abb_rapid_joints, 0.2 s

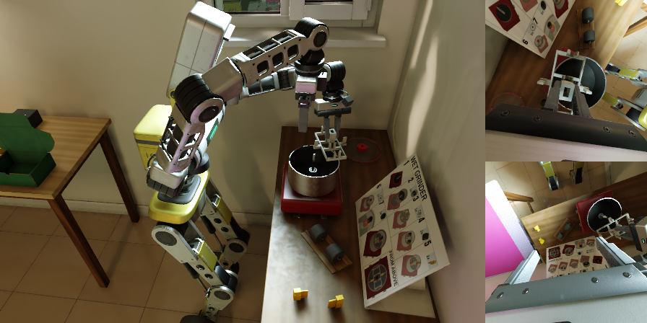R joints 155 7 -129 66 -24 102 -138, 399 -61 505, 0 0 -100, 0 100 0, 110. L joints 84 40 -59 95 -87 102 -15, 478 155 293, 9 -27 -96, -94 -35 1, 22. Torso joints 421. Base. Camera 448 -844 1012, -21 73 -65, 97 23 -6
T_ROB_R: MoveAbsJ [155.0,7.0,-128.7,66.2,-23.9,101.5,-137.7], vmax, fine, tool0;
T_ROB_R: g_MoveTo 110.0;
T_ROB_L: MoveAbsJ [84.3,40.5,-59.0,94.8,-87.0,101.7,-15.3], vmax, fine, tool0;
T_ROB_L: g_MoveTo 21.7;
Set_torso [420.6];
Set_base [0.0,0.0,0.0];

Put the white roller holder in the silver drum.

T_ROB_R: MoveAbsJ [155.0,6.9,-128.7,66.0,-24.0,101.6,-137.8], vmax, fine, tool0;
T_ROB_L: MoveAbsJ [82.3,43.6,-59.4,103.7,-82.7,99.5,-20.5], vmax, fine, tool0;
T_ROB_L: g_MoveTo 0.4;
